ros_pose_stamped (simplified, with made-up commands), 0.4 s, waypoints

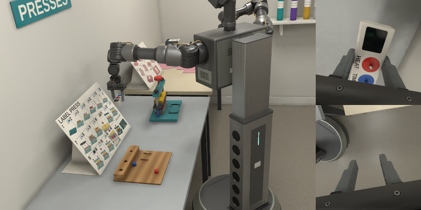R 460 -315 1001, 0 0 -100, 78 -63 0, 42. L 572 472 895, 0 1 -100, 69 72 1, 49. Base. Camera -1297 1191 1759, 80 -43 -43, -51 -86 -9
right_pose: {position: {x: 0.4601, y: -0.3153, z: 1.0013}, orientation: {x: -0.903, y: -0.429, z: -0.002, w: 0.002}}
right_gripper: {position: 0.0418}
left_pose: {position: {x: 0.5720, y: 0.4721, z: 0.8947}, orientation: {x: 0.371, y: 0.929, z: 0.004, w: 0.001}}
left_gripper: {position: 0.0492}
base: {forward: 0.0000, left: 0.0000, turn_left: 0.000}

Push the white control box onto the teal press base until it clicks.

right_pose: {position: {x: 0.4601, y: -0.3154, z: 1.0013}, orientation: {x: -0.903, y: -0.429, z: -0.002, w: 0.001}}
left_pose: {position: {x: 0.5206, y: 0.3836, z: 1.0038}, orientation: {x: 0.371, y: 0.929, z: 0.000, w: -0.002}}
left_gripper: {position: 0.0396}
base: {forward: -0.0001, left: 0.0000, turn_left: 0.000}
